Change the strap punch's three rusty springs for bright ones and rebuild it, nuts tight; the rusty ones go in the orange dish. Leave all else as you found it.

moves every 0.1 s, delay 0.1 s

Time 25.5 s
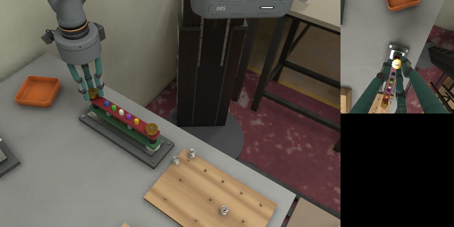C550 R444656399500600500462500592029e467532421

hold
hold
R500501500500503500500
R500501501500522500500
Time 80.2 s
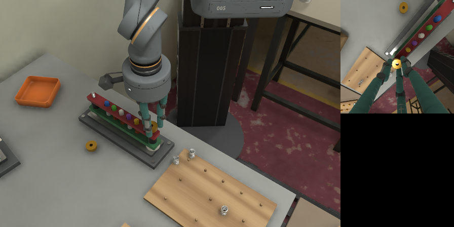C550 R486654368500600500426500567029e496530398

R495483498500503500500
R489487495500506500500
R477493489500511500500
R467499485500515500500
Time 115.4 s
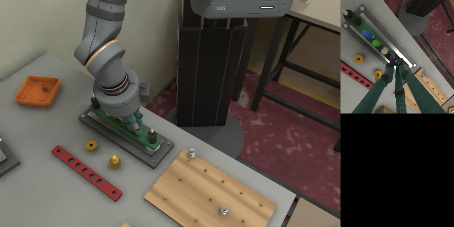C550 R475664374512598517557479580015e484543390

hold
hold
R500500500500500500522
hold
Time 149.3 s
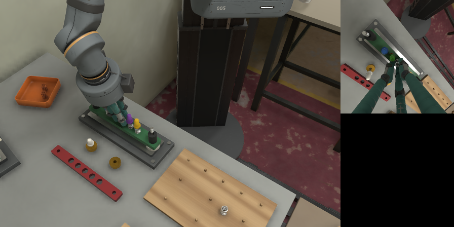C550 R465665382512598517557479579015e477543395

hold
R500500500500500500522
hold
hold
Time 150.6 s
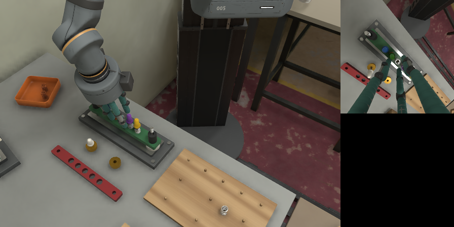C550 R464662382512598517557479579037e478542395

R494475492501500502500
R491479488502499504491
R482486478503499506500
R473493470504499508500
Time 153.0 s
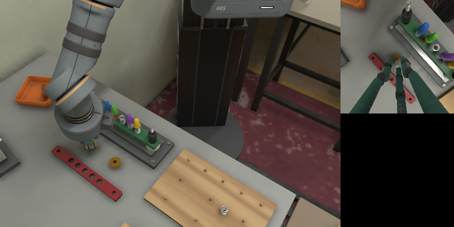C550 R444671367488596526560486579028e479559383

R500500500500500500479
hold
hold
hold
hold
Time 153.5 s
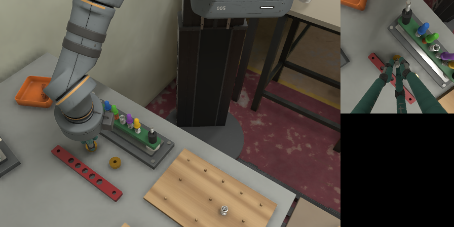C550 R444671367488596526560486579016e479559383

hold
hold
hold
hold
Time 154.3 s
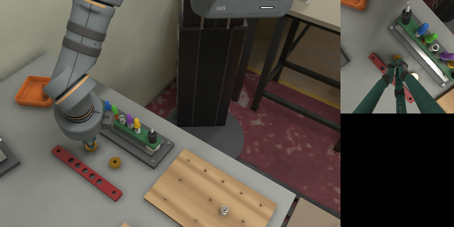C550 R445670367487596526560486579011e479559383

R502486496
R502487497
R501490497
R501495499
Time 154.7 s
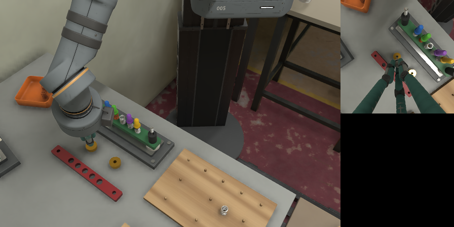C550 R445664365487596526560486579011e480556383

hold
R500500500
hold
R500499500
R501493499499500500500
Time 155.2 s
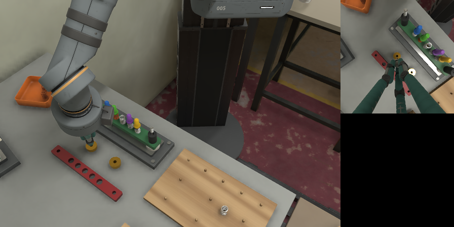C550 R445663365487596526560486579011e481555383

R502484497498500499500
R504471496495500497500
R507461498494500496500
R512458504493500496500
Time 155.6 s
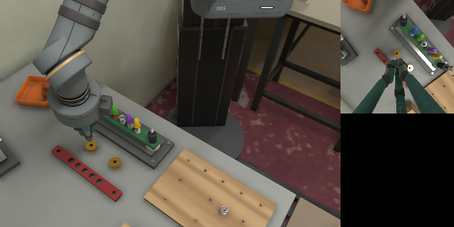C550 R447654363490597521559489580011e482549386

R518463510493500496500
R522476519494500496500
R524488528494500496500
R526496534494500496500
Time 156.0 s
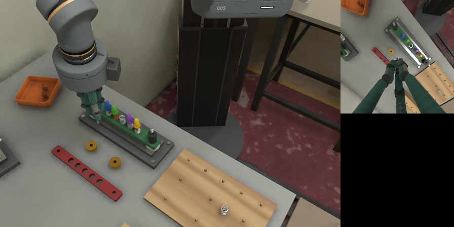C550 R455640369494599510558495581011e487533398

R526501535494500496500
R520508527495500496500
R511513517497500497500
R505516507499500498500
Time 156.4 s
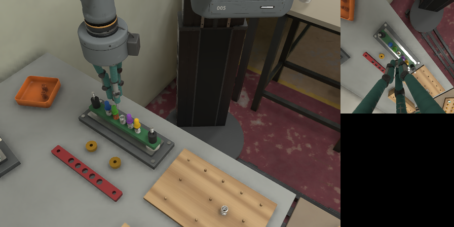C550 R464642382499600501558500581011e490523410

R501515502
R501509500
hold
hold
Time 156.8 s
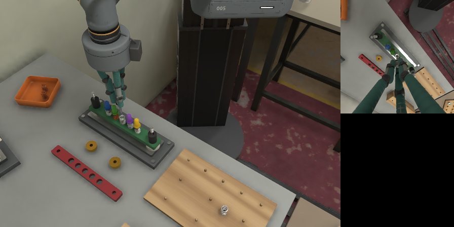C550 R465647383500600500558500581011e488525409

hold
R499507500
R499515500
R499519500
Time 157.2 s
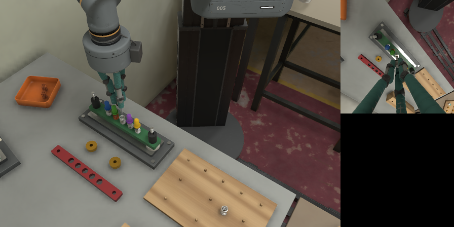C550 R465648383500600500558500581011e487525409

R500519500
R500516500
R500510500
R500504500
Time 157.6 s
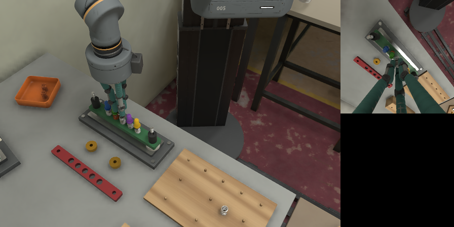C550 R465656383500600500558500581011e483530404

R500501500
hold
hold
R500504500
R500508500
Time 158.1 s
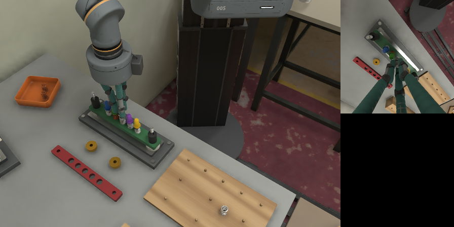C550 R465657383500600500558500581011e483531404

R500508499
R500505500500500500510
R500502500500500500506
hold
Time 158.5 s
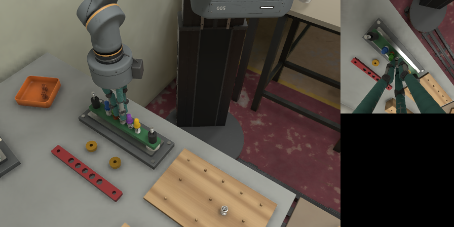C550 R465660383500600500558500581012e482533402

hold
hold
hold
R500493500
R500486500
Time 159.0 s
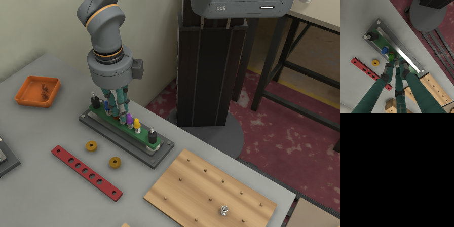C550 R465660383500600500558500581017e482533402

R499480501
R497477503
R491483506
R486492509500500500500
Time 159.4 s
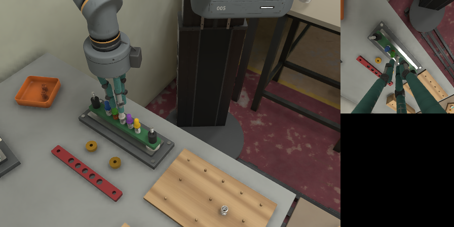C550 R464651384500600500558500581017e485528407

R488501508
R493506505
R497506502
hold
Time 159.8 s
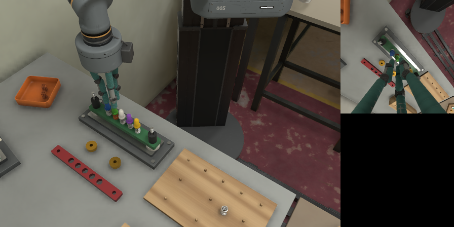C550 R460652387500600500558500581017e482527410

hold
hold
R500505500
R500510499
R500513499
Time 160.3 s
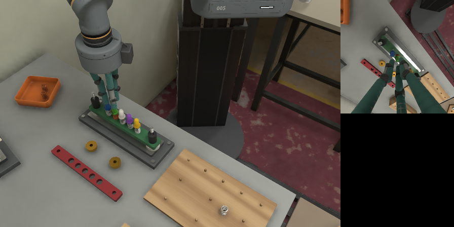C550 R459653387500600500558500581017e481528409

R500513500
R501512501
R501510500
R500507500
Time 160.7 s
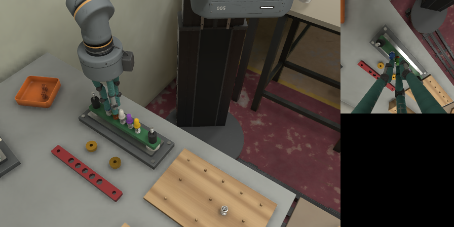C550 R460658387500600500558500581017e479532406

R500503500
R500501500
hold
hold
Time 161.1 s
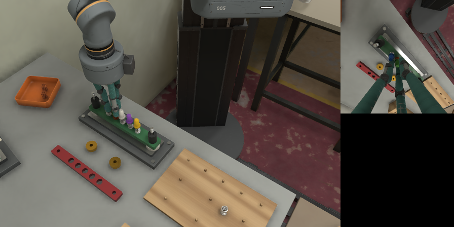C550 R460660387500600500558500581017e478533405

R500500500500500500490
hold
hold
hold
hold
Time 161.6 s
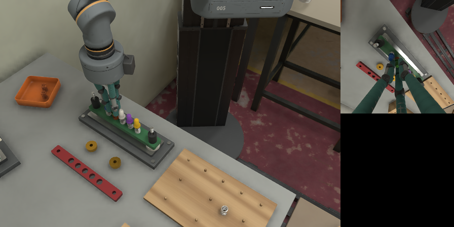C550 R460660387500600500558500581012e478533405

hold
hold
hold
R500500500500500500492
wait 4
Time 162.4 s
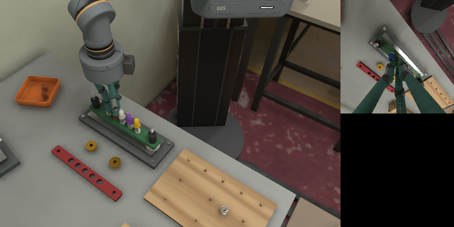C550 R460660387500600500558500581011e478533405

hold
hold
hold
R500495500
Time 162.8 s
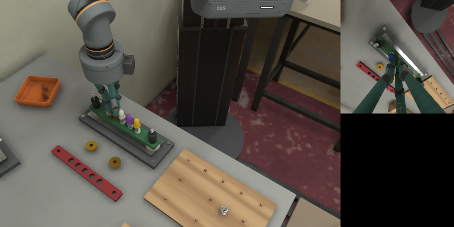C550 R460660387500600500558500581011e478533405

R500488500
R500478500
R500470500
R500467500
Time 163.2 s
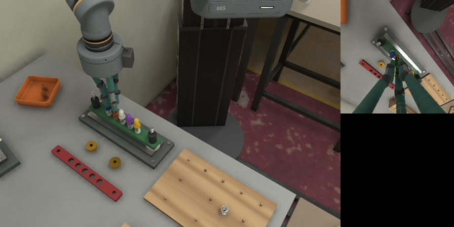C550 R460653387500600500558500581011e480529408

R500468498501500500500
R496475491503500501500
R491483481504500501500
R485493469506500502500
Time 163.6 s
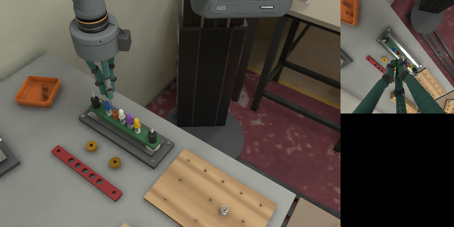C550 R458640385499600502558499581011e487523413

R480499461507500503500
R480505462506500503500
R482511469505500503500
R484523479505500503500
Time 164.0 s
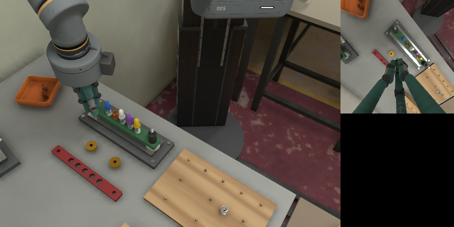C550 R450641369496599513558492581011e484532400

R486534487505500503500
R489540494505500503500
R493539500505499503500
R496530503503499503500
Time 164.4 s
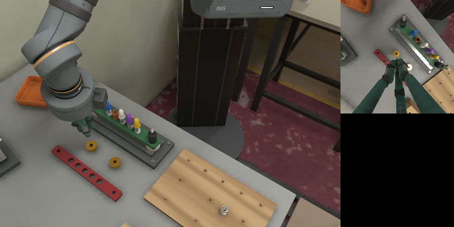C550 R445656365493597522559487580011e480548389

R498519503502500502500
R499508502
hold
R500500500
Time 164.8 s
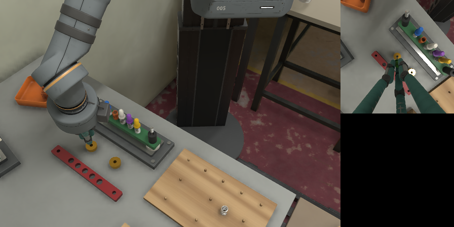C550 R444663366490596525559486579011e479555385

hold
R500501500
R500506501
R499510502
R499511503
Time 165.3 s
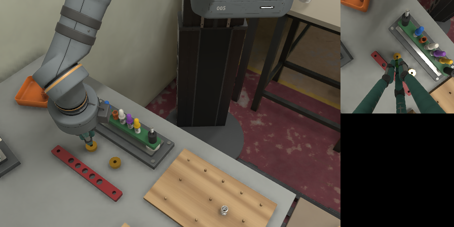C550 R445665366491596525559486579011e478555385

R499509503
R499505501
hold
hold
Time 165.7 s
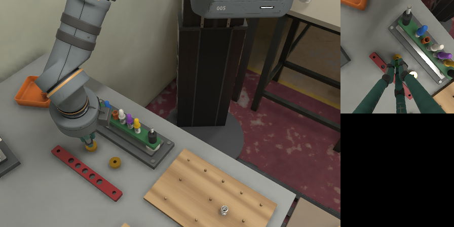C550 R444668367491597524559486579011e477557385

hold
R500504501
R500508502
R499507501
R499504500500500501517
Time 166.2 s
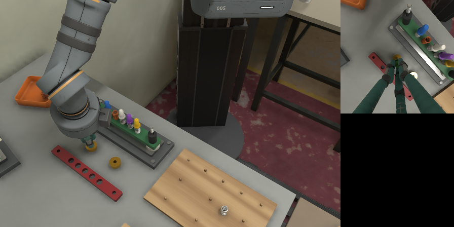C550 R444669367491596525559486579011e477558384

hold
hold
hold
hold
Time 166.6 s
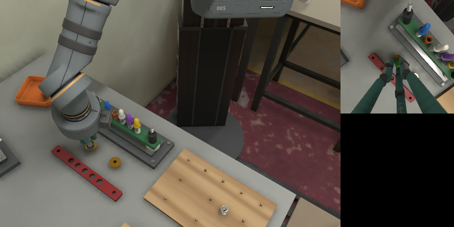C550 R444670367490596525559486579023e477559384

hold
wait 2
R501493499
R502485497500500499500
R504473494499500497500
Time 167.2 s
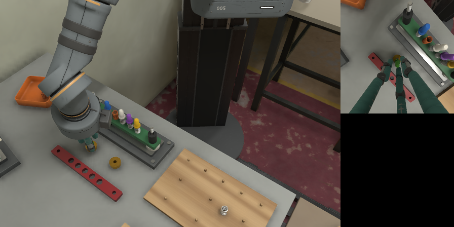C550 R444669367490596525559486579028e477558384

R505465493498500496504
R507464499498500495500
R510469507498501493500
R514481519498501493500
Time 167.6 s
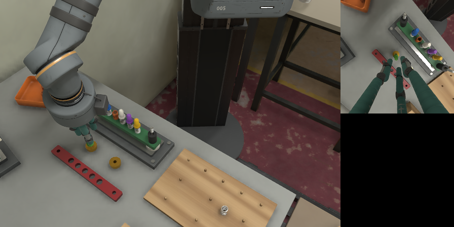C550 R446656365495597522558485580032e479550388

R516491528498501493500
R518497534498501492500
R518500534498501492500
R513505525499501494500
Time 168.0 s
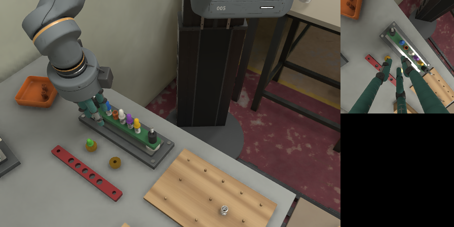C550 R453650376506598518558482580032e478540397

R508507515500501496500
R504505506500500498500
hold
hold
